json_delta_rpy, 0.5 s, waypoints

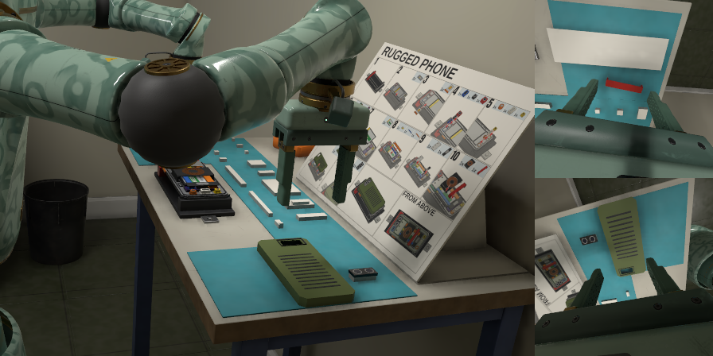R 519 -334 109, 0 1 -100, -100 -2 0, 69. L 475 212 37, 0 0 -100, 13 99 0, 79. Base. Camera 167 -1055 403, 35 88 -33, 94 -34 10

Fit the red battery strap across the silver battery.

{"right": {"position": {"x": 5.0, "y": -15.0, "z": 0.5}, "rotation": {"roll": -0.4, "pitch": -0.1, "yaw": 0.0}}, "left": {"position": {"x": 0.1, "y": 0.2, "z": -0.1}}, "base": {"forward": 0.0, "left": -0.1, "turn_left": 0.0}}
